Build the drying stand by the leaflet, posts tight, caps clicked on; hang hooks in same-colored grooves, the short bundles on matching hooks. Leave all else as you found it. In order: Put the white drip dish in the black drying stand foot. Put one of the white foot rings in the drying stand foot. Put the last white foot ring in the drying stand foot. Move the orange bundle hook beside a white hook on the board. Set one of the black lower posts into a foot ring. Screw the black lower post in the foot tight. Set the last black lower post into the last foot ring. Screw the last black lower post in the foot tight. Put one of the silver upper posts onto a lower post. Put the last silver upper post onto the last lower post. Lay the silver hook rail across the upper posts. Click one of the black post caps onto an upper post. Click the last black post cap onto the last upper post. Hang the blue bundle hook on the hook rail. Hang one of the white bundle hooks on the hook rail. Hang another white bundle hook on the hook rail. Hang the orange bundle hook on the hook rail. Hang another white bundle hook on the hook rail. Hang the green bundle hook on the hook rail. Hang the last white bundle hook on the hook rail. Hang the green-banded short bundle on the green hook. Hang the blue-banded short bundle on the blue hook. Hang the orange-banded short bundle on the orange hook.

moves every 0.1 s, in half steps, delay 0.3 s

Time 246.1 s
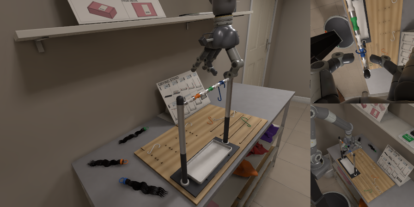C524 R557543403500600500455500589037t500468658i530625657m500529660r470623659e609410348

hold
R496500503
R482500516500492500500
R464504530500484500500
R442510541500478500500
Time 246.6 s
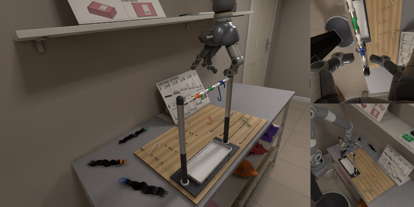C524 R556543403500600500454500589037t500468658i530625657m500529660r470625656e609410348

R429518549500472502500
R423534548502470502500
R420552542502468502500
R421572530502468502500
R425586520502472502500
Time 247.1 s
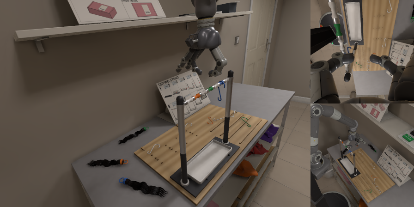C524 R539549415500600500434500575037t500469658i530625657m500529660r470625657e592416357

R427594517502474502500
R430598513501474504500
R432598511501476504500
R432598511501478504500
R432600509504480503500
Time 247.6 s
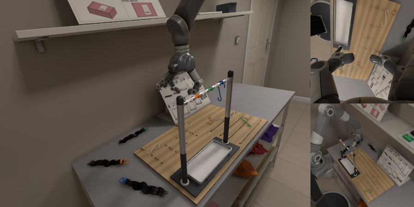C524 R518574420500600499416500555037t500469658i530625657m500529660r470625657e569432371

R434604510504482503500
R434604508501486504500
R438604510501488504500
R440604510502490502500
R442600509502494502500e455602506
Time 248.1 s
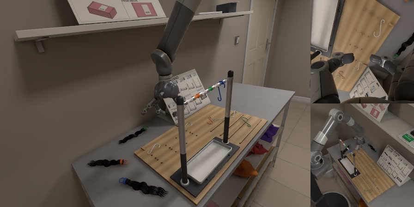C524 R500603423499600500408500540037t500469658i530625657m500529660r470625657e552456381

R449588505501496504500e465592504
R457574502501496504500e477580507
R469552504
R481534504502498502500
R490516501
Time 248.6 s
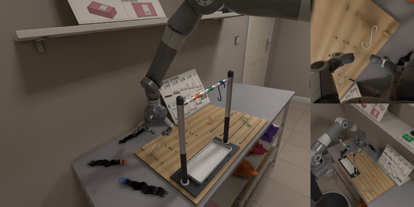C524 R486627424499600499406500534037t500469658i530625657m500529660r470625657e541484384

hold
hold
hold
R502520502499500496500
R502540502497500492500
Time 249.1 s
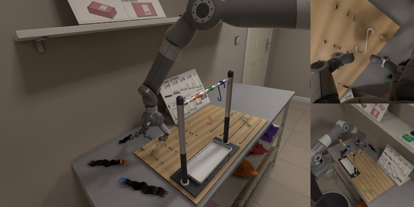C524 R484630424498600500406499534037t500469658i530625657m500529660r470625657e539489384

R502546500499500494500
R500538500
R502526500
R500516500500500500500
hold
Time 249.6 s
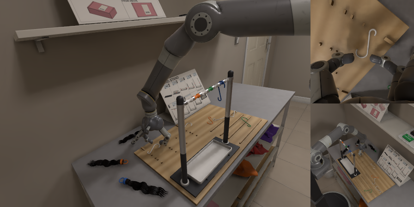C524 R484640425503600499406503534037t500469658i530625657m500529660r470625657e538499384

hold
hold
Rt500505500m500496500
hold
Rt500505500m500495500
Rt500503500m500496500
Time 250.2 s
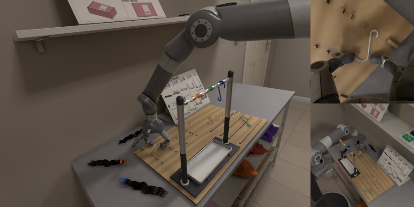C524 R484641425503600499406503534035t500469658i530625657m500528660r470625657e538501384

Rt500503500m500496500
Rt500499500i500499501m500499500r500499501
Rt500501499i500495504m500496498r500495505
Ri500493506r500493506
Rt500503498i500493506m500495498r500492507
Ri500492506r500492506
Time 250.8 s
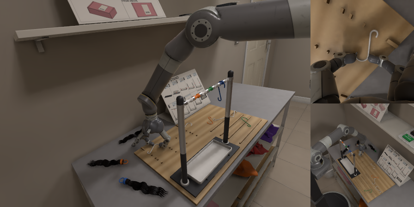C524 R484641425503600499406503534028t500473658i530622659m500524660r470623659e538501384

Rt500503499i500492506r500495504
Ri500492506
Ri500492505r500496503
R500490500i500493504r500498501
R500470500
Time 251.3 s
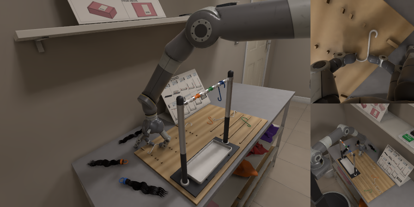C524 R484641425503600499406503534027t500473658i530611668m500523659r470613667e538501384

R503452496500502500500i500495503
R507444491i500495503r500497502
R513432481500504500500r500495503
R520416470500508500500
R525400463500510498500
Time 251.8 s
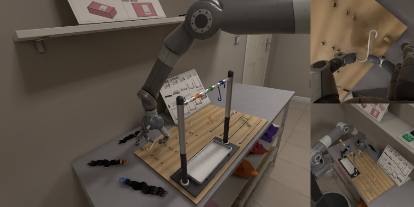C524 R486630423502600499406503535027t500473658i530602673m500523659r470609669e538492383

R530390458500512498500i500499500r500497502
R530386456500512498500
R532384456498510498500
R532384456498510498500
R532384456500512498500
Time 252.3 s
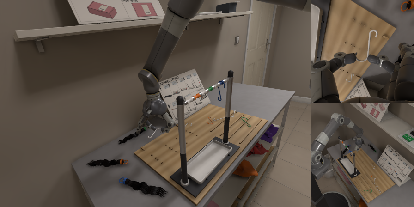C524 R493601412501600500410501544027t500473658i530600674m500523659r470604672e544462374

R534386454498512498500
R534386454498510498500
R536386456499510496500
R536386454499510496500
R537392450500514498500
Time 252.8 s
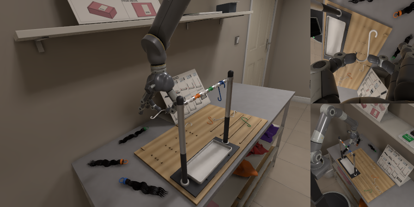C524 R501572401500600500415500553027t500473658i530600674m500523659r470603673e560435360

R536404440500520498500
R536424426500530498500
R536452408500544500500
R533478403500548500500
R527496417500542498500
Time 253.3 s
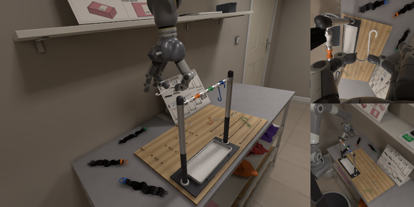C524 R511545385500600500426500567027t500473658i530600674m500523659r470603673e582418347

R517512446498530498500
R507526475498514500500
R501524494
hold
R500502500
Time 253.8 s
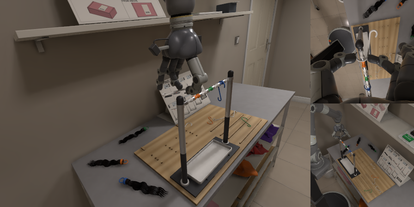C524 R518546367500600501452499588027t500473658i530600674m500523659r470603673e591414340

hold
hold
R500504500500502500500
R502512500500504500500
R502518502
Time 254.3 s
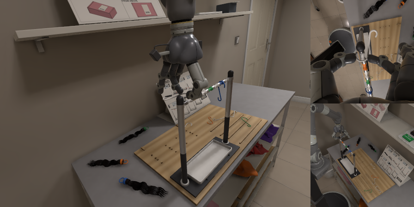C524 R518547367500600500451499587027t500473658i530600674m500523659r470603673e590415340

R500518502
R500516500
R502516500
R505516505
R507516507
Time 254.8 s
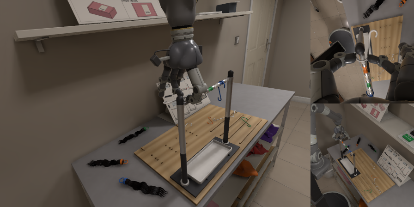C524 R518551367500600500453500588027t500473658i530600674m500523659r470603673e587416340

R511514509
R513512512
R509506507
hold
hold
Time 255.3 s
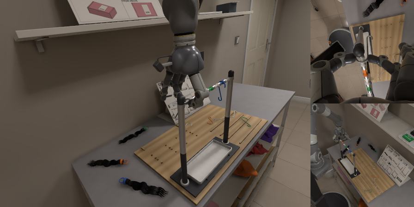C524 R520555369500600500453500588027t500473658i530600674m500523659r470603673e585417341

Rt500502499m500497500r500501499
Rt500501500m500499500r500500499
Rt500499500m500501500r500500501
Rt500497500m500502500
Rt500496500m500504500
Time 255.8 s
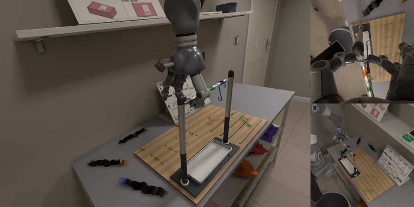C524 R520555369500600500453499588027t500473658i530600674m500523660r470603672e585416341

Rt500496500m500504500r500499500
Ri500507496r500506496
Rt500499500i500515491m500502500r500514490
Ri500519488r500517488
Ri500516489
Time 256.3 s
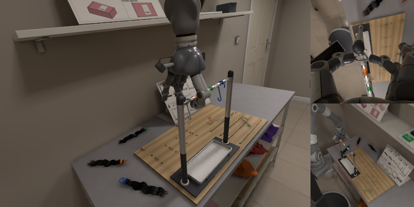C524 R520555369500600500453500588036t500469658i530603672m500528660r470606671e585417341

R500498500i500510492r500509493
R500486500i500506495r500505495
R500472500
R500462500i500502498r500503497
R500458500r500503497
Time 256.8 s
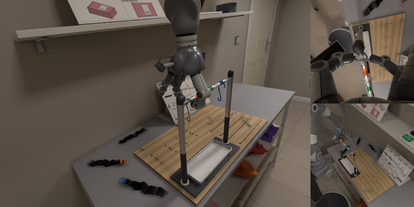C524 R520554369500600500453499588037t500469658i530622659m500528660r470622659e586416341

R500462502r500503497
R500470500i500501499r500503497
R500484500r500503497
R500494500r500503497
hold
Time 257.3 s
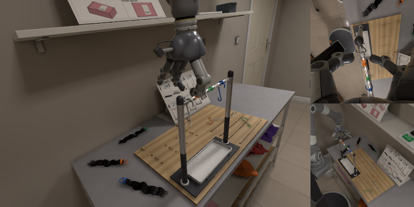C524 R520544369499600500453499588037t500469658i530624657m500528660r470619662e593414341

Rr500503497
R501500504500504500500r500504497
R505502525500518500500
R510502550500536500500
R516504579498556500500r500505496
R521506600498572500500r500505496
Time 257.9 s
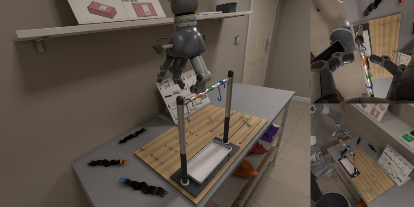C524 R521543370500600501456499590037t500469658i530625657m500528660r470617664e593414341

R524514612500580498500r500504496
R523522614502582498500e449522520
R520536608502580500500r500503497
R517548601502574500500r500503497
R518562595502568500500
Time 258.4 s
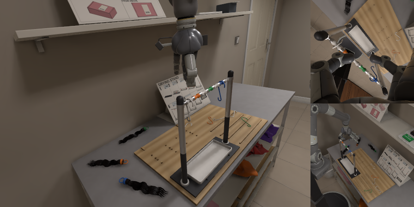C524 R526546398501600499525500597037t500469658i530625657m500528660r470622660e584417346

R515576589502564500500
R512590580502558500500
R508598574502554500500r500503497
R509604572502554500500
R511604572502552500500
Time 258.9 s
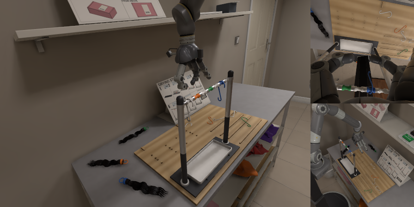C524 R531565424502600499579500561037t500469658i530625657m500529660r470621661e564431359

R511604572504552501500r500503497
R509604572504554501500
R509604572504554501500r500503497
R511604572504552501500r500506495
R511604572502552500500
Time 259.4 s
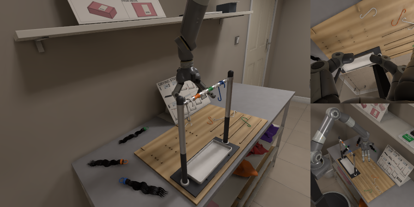C524 R533591442502600498598498518037t500469658i530625657m500529660r470619662e549457376

R511600570502552500500r500507493
R508590564504546501500r500503497
R505574551504538503500r500502498
R505552537504528503500r500504496
R503534525504518503500
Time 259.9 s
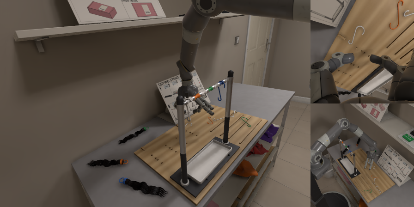C524 R537622464503600498593496463037t500469658i530625657m500529660r470622659e544488392

R499518510502508500500r500504496
Rr500503497
hold
Rr500503497
R500502500
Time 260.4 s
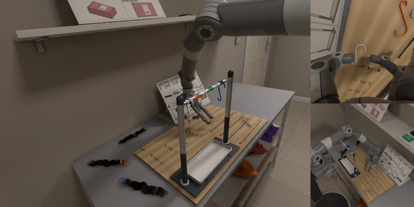C524 R537630470503600498586497449037t500469658i530625657m500529660r470622660e546498396

R498520500
R498536500502498502500r500503497
R500542500
R500538502
R498528500r500503497
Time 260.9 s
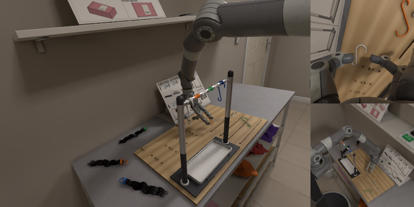C524 R537633470502600499586497450037t500469658i530625657m500529660r470621660e546501397

R500518500
R500506500
Rr500503497
hold
Rr500503497
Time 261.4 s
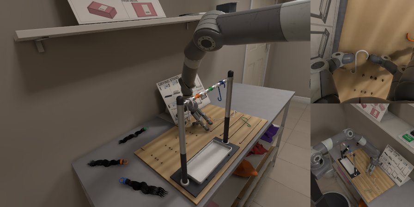C524 R537641470502600499587498450037t500469658i530625657m500529660r470619662e547506398

Rt500504500m500496500r500507494
R500502500t500505500m500495500
Rt500505500
Rt500504500m500495500
Rm500495500
Rt500499500
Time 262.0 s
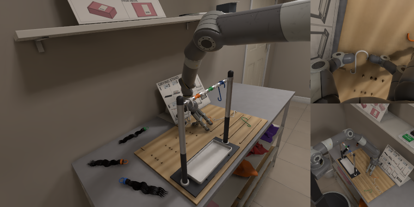C524 R537641470502600499587498450029t500472658i530625657m500524660r470624658e547506398

Rt500500499i500499501m500498499r500499501
Rt500502498i500493506m500496497r500495504
Rr500491507
Rt500504499i500492506m500495498r500492507
Ri500492506r500492506
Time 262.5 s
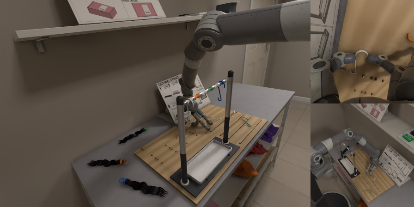C524 R537641470501600499587498450027t500472658i530623658m500522660r470623658e547506398

Ri500492506r500492506
Ri500492505r500492506
Ri500492505r500492505
Ri500492505m500494498r500493505
Ri500492505r500494504
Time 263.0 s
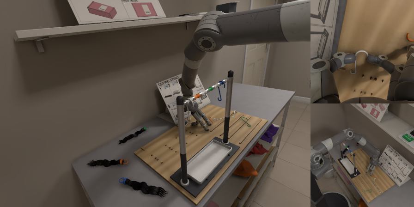C524 R537641470502600499587497450027t500473658i530614665m500523660r470615665e547506398

Ri500492505r500493505
R496500501
R496482501
R499462504i500492505r500496502
R507448507i500493504r500499501
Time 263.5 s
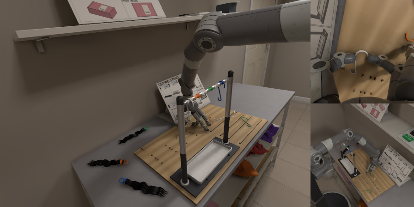C524 R537640470503600498587497450027t500473658i530609668m500522660r470611668e547506398

R517440510500502502500r500499500
R529426522500504502500r500498501
R542412532500506500500r500500499
R550398533500506500500r500498501
R551394527500506500500r500496502
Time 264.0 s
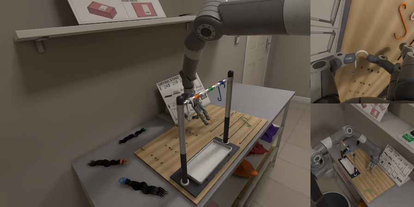C524 R542623474501600500586499449027t500473658i530601673m500522660r470606671e547493397

R549390514498506500500
R545390498498506498500
R537390481498508498500r500497501
R531390464498510500500
R527390449498510500500
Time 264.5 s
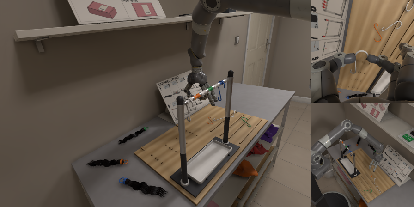C524 R555593477501600500582500443026t500473658i530600673m500522660r470602673e553472396

R524390441498508498500
R522390438498508498500
R522390436498510498500
R522390436498510498500
R522390438498508500500
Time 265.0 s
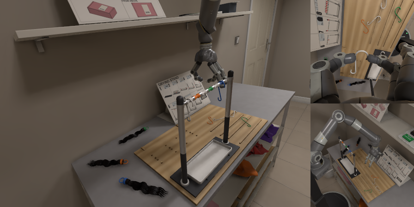C524 R562565464500600501578500437026t500473658i530600673m500522660r470600673e558447379

R520392436498508500500
R521398434496510497500
R515422431496512497500
R506448426498514498500
R496476423498514498500e547468436
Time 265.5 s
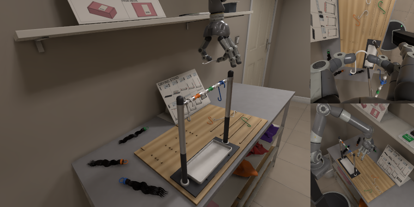C524 R569533445499600501571501429026t500473658i530600674m500522660r470600673e571426356

R490500420498516498500e540476443
R487520416498518500500e522488442
R479538411498518500500e504498440
R476550410498518500500e494506441
R480552421498516500500e488510450
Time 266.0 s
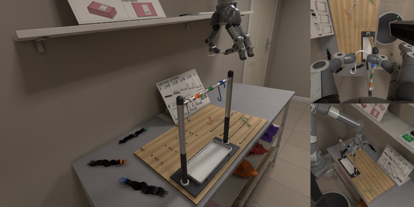C524 R567532422499600501559501419026t500473658i530600674m500522660r470600673e583417337

R488548440498512500500e484510466
R494542469500506500500e483508490
R497532490500502500500e485506506
R500516500e493504509
Re499500504
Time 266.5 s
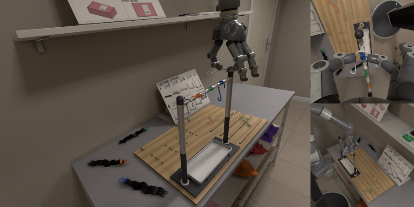C524 R563545406500600501549501413026t500473658i530600674m500522660r470600673e580420326

hold
hold
R498506500
R496514499500502500500
R498518500
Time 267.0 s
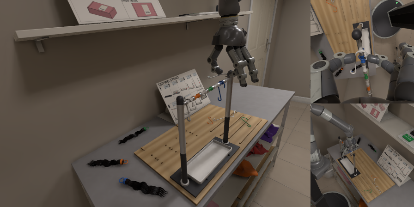C524 R563546406499600501549501413026t500473658i530600674m500522660r470600673e579420327

R500520500
R500518500
R500514502
R504514503
R507518505
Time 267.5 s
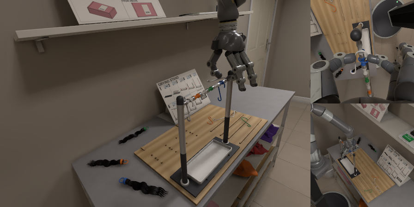C524 R563551406500600501548501413026t500473658i530600674m500522660r470600673e575422329

R511516509
R513510512
R509506507
hold
hold
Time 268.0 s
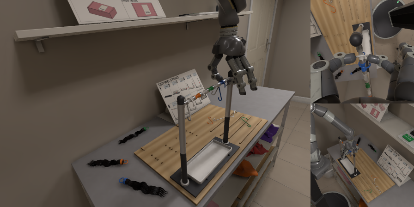C524 R565555408500600501549501413027t500473658i530600674m500523661r470600673e573423332

hold
Rt500501500m500497498
Rt500500501m500499500
Rt500498500m500502500
Rt500497500m500503500
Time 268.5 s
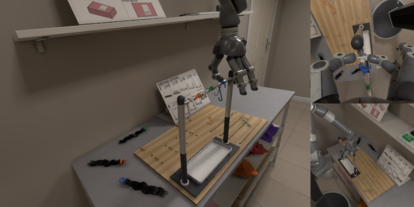C524 R565555408499600501548501413027t500473658i530600674m500523661r470600673e573423332

Rt500495500m500505500
Rt500497500i500507496m500506500r500507496
Ri500514492m500504500r500513492
Ri500518488r500515491
Ri500515490r500513491
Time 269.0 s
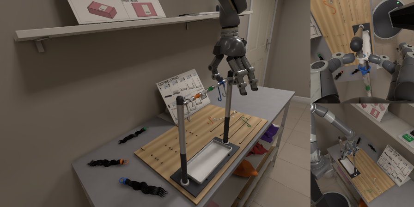C524 R565555408500600501549501413036t500469658i530603672m500528661r470603672e573423333

Ri500511492r500510493
R500492500i500506495r500509493
R500480500i500503497
R500468500r500504497
R500460500r500502498e528486486
